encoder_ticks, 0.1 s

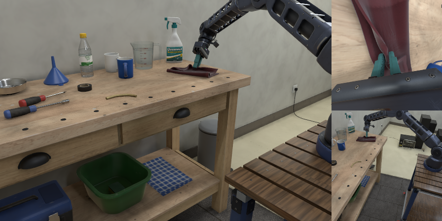R joints 23 61 7 55 22 86 -43, 1007 -283 663, -18 55 -82, -26 78 58, 13. Camera -74 772 1021, 73 -57 -38, -62 -79 0
2306,2746,2123,2672,2298,3031,1564,13

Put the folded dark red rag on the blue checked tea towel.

2306,2747,2123,2672,2298,3031,1564,26
